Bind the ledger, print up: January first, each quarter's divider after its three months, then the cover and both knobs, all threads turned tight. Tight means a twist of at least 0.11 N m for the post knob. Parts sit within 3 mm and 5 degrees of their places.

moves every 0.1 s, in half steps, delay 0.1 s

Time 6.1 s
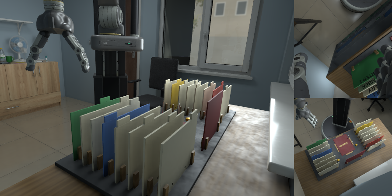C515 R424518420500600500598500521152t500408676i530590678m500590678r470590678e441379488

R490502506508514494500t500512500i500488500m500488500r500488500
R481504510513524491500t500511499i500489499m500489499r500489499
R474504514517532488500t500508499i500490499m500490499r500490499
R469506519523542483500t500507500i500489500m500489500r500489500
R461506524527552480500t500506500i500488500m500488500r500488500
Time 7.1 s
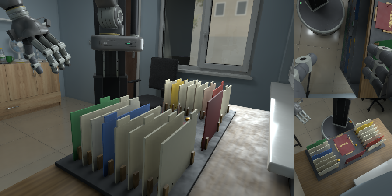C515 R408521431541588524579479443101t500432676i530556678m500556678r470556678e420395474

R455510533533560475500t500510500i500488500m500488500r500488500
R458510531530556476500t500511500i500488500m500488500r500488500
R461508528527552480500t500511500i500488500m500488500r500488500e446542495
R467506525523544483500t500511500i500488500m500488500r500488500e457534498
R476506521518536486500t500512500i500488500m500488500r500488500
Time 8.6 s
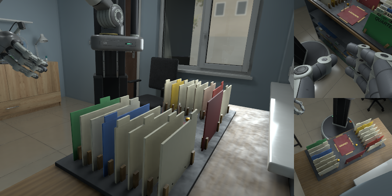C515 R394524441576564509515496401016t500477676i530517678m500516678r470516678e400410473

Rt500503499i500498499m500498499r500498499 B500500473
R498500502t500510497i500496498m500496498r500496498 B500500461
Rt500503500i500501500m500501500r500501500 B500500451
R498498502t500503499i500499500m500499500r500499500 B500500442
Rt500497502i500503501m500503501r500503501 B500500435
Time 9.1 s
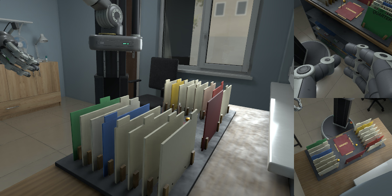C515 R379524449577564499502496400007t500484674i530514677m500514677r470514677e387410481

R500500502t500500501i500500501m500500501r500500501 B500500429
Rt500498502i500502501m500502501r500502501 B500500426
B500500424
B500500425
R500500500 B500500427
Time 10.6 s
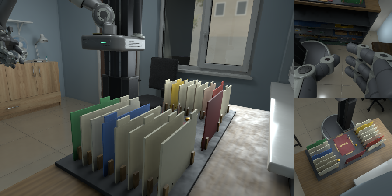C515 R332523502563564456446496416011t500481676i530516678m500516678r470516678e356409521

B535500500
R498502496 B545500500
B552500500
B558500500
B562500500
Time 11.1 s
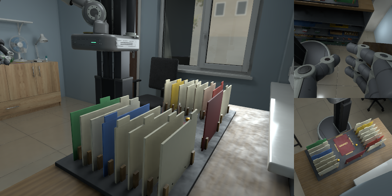C515 R320524481563564457447496416011t500481676i530516678m500516678r470516678e344409499

B564500500
B564500500
B562500500
B558500500
B551500500
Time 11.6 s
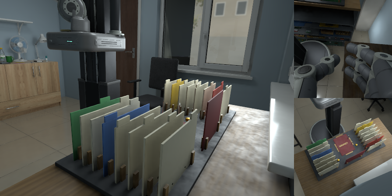C515 R303524451563564457447496416011t500481676i530516678m500516678r470516678e327409468

B543500500
B533500500
B523500500
B511500500
B503500502
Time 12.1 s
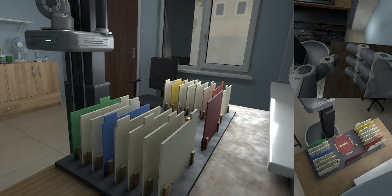C515 R294524434564564457447496415011t500481676i530516678m500516678r470516678e319409454

B499500507
B499500514
B500500522
B501500529
B500500535
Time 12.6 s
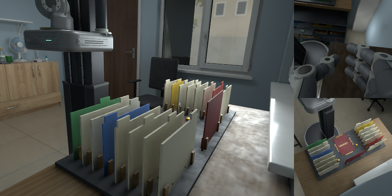C515 R297524428566564460451496413011t500481676i530516678m500516678r470516678e321409449

R502500499 B500500541
B500500547
B500500553
R501500497500498500500 B500500558
B500500562
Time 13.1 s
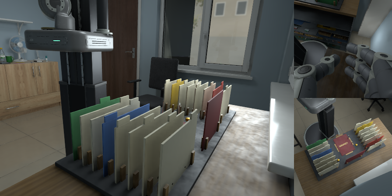C515 R309524410572564472467496406011t500481676i530516678m500516678r470516678e330409433

B500500567
B500500571
B500500574
B500500577
B500500580
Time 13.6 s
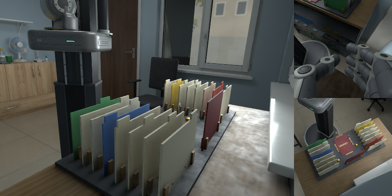C515 R333524386577564493495496400011t500481676i530516678m500516678r470516678e347410414

B500500581
B500500582
B500500583
B500500583
B500500582
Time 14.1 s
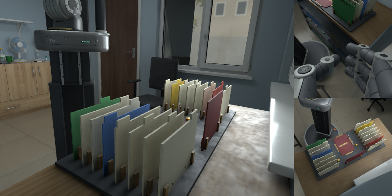C515 R368524368575564517526496404011t500481676i530516678m500516678r470516678e373410399

B500500580
B500500578
B500500576
B500500573
B500500569
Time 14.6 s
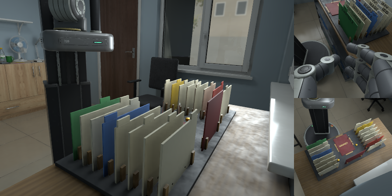C515 R405524362566564539554496416011t500481676i530516678m500516678r470516678e400410393

B500500564
B500500560
B500500555
B500500550
B500500544
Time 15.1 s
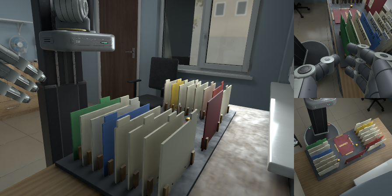C515 R434524365555564553572496431011t500481676i530516678m500516678r470516678e421410394

B500500537
R497500500 B500500531
B500500524
B500500517
B500500511
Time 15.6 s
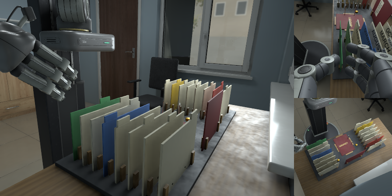C515 R448524369548564560580496440011t500481676i530516678m500516678r470516678e431410396

hold
hold
hold
B500500500 E502501
E516502
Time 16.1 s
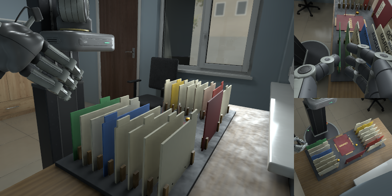C515 R450524370548564560581496441011t500481676i530516678m500516678r470516678e431410396

E541504
E573507
E603510
E629512
E646514
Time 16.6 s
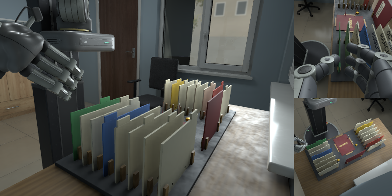C515 R450524370548564560581496441011t500481676i530516678m500516678r470516678e431410396

E655515
E654515
E643514
E624512
E597509
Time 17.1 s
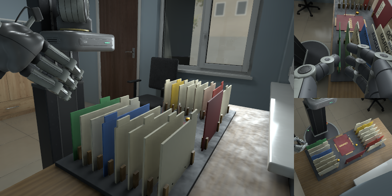C515 R450524370548564560581496441011t500481676i530516678m500516678r470516678e431410396

E564506
hold
hold
hold
hold
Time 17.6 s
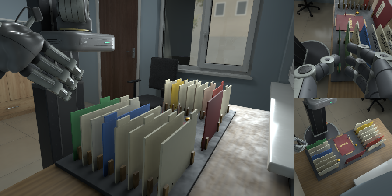C515 R450524370548564560581496441011t500481676i530516678m500516678r470516678e431410396

hold
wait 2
R505508493
R513516484502502499500
R524528475503502495500
R529536469505502493500
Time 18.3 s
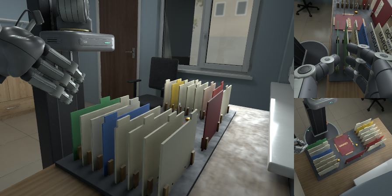C515 R453527366549562561580495440011t500481676i530516678m500516678r470516678e431414393

R529540466503504495500
R527538467502504496500
R524530475502504496500
R517520483
R506510492499502498500
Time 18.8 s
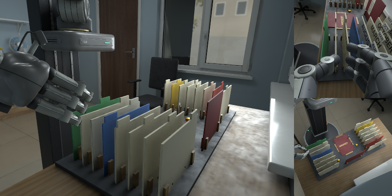C515 R459536359553558562578494438011t500481676i530516678m500516678r470516678e431428387

R502502499
hold
hold
R506508498502500499500
R515516496
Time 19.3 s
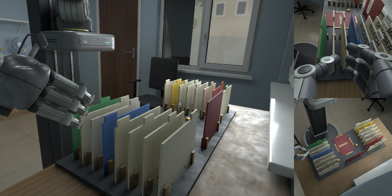C515 R460537358554558561578493438011t500481676i530516678m500516678r470516678e431429387

R519522495
R522524498500500497500
R519522505
R517520512500502500500
R516516516
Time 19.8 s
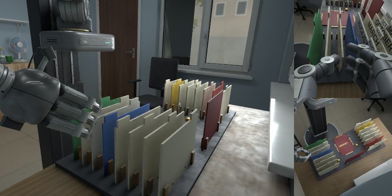C515 R465543359554557562578493438011t500481676i530516678m500516678r470516678e433434385

R511512514
R505506506
hold
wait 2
R500500503t500506500i500495500m500495500r500495500
hold
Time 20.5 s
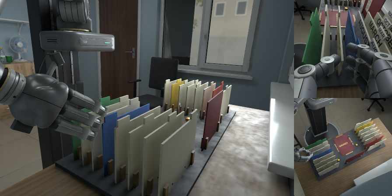C515 R467545360555557561578493437011t500482676i530516678m500516678r470516678e434433386

R500500503t500506500i500494500m500494500r500494500
R500500503t500506500i500494500m500494500r500494500
R498500501t500503499i500499499m500498499r500499499
R497500500t500506496i500498498m500496497r500498498
R495500494t500510495i500497498m500493497r500497498
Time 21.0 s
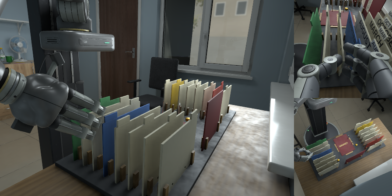C515 R467545361555557561578493437002t500487677i530509678m500512679r470509678e434433386

R493500488t500510495m500492497e500510497
R489498483i500497499r500497499e496512495
R486498480i500498499m500490496r500498499e491514495
R488498482e489514493
R493500488m500489496r500498499e495510497
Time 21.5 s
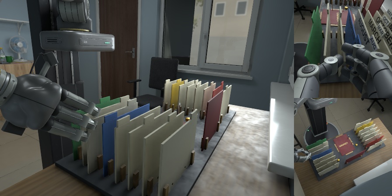C515 R464545357554557561578493437000t500490675i530505676m500513679r470506676e432436384

R498500494
R499500498
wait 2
Rt500504498m500495498r500499499
R502498499t500501500m500499500r500499500
R503498500t500498500i500502500m500502500r500502500
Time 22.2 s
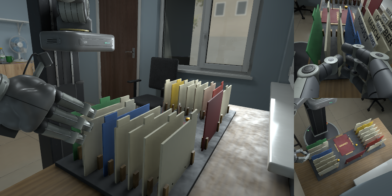C515 R463545356555557561578493437000t500489675i530505676m500513679r470506676e432437384

Rt500497500i500503500m500503500r500503500
R504500505t500496499i500505500m500504499r500505500
R506502508499502498500t500496500m500503500
R506512511i500505501m500501500r500504501
R506520511499504498500i500503501
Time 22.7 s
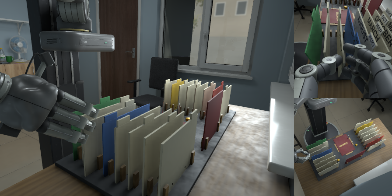C515 R464545356555557561577492437009t500485675i530509676m500517679r470511676e433436385

R506524511497506497500
R505522509r500501500
R502514506499502498500t500499500i500501500r500501500
hold
hold
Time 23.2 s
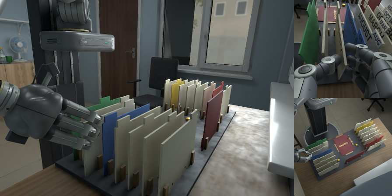C515 R466550359558557558575490435010t500484675i530512676m500517679r470513677e433438384

Ri500502501r500502501
Rt500503501i500500502m500494500r500498502
Ri500499502r500497501
R501500502t500504500i500497500m500493499r500496500
R503502503t500505500i500495500m500493499r500494499
Rt500500499i500495500m500498500r500499500
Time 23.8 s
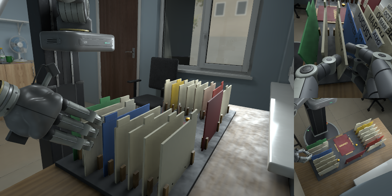C515 R466550359558557558575490435003t500485676i530512678m500512679r470512678e433437384

Rt500505498i500498499m500497499r500497499
R500500500t500516492i500493496m500492496r500492496
R499500498t500526487i500489494m500487494r500487494
R499498498t500527485i500487493m500486493r500486493
R499488498t500526486m500485493r500486494
R500476500i500486494
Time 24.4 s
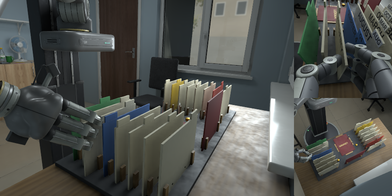C515 R466550359558557558575490435000t500488675i530510677m500510678r470509678e432437384

R500458500
R500446500502500499500
R500450503503500497500
R501460507506500498500
R501468517512500495500
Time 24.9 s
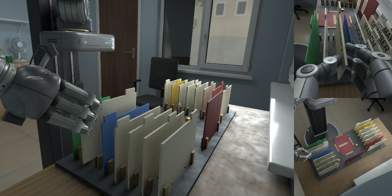C515 R466539359559556558575490434000t500488675i530510678m500510678r470509678e432429387

R506470529519502492500e493500498
R510472544528504490500
R519472554537508488500
R531470560541512490500
R545468564545516494500
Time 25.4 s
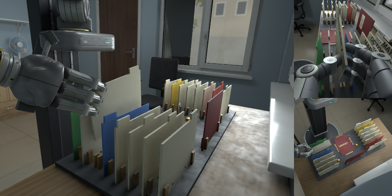C515 R469530370566536566571501429000t500488675i530510678m500510678r470509677e429428387

R557468562545522501500
R566472557543526508500e543482514
R564478556541528512500
R558482558540528517500
R544486562540528517500
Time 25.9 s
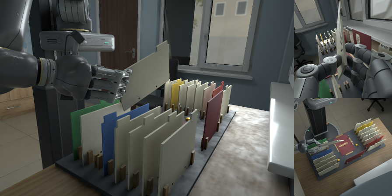C515 R486522386580515559551535422000t500488675i530510678m500510678r470509677e440422391

R533488568540528514500
R521494576541528512500e535486518
R512498581541528512500
R510502585541526512500
R508506585541526512500
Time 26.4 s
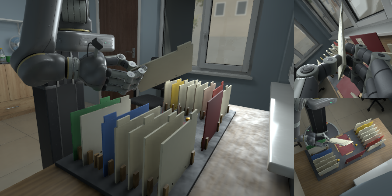C515 R493520407592508539523570432000t500488675i530510678m500510678r470509677e449419396

R506514586541526512500
R508524585541526512500
R507538580542526510500e525568480
R505554579542524507500
R505568571538522505500
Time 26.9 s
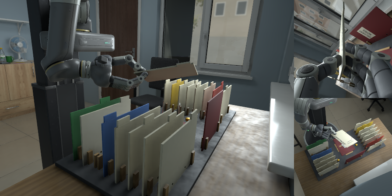C515 R495525427598508519501591459000t500488675i530510678m500510678r470509677e455427394

R503574563533520502500
R501572548526516500500
R500568534518510500500
R500552518510504502500e503570497
R501536507504502502500e508538504
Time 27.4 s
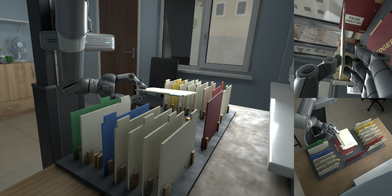C515 R496546443600506503495599488000t500487675i530510678m500509678r470509677e452465386

R500518500e508516504
Re504504502
hold
hold
R500506500498500501500
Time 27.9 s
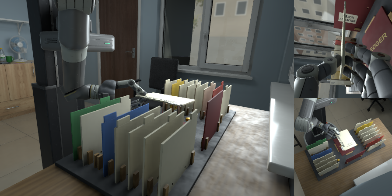C515 R496550443600507503494599489000t500487675i530510678m500509678r470509677e453467387

R502514499497500503500
R500516497495500504500
R500514497495500504500
R500512497
R502508499
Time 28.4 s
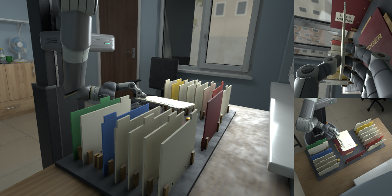C515 R496554442599510503491599486000t500487675i530510678m500509678r470509677e455468387

R503506500
R503506503
R498504504
R497504503r500488495
R497504500
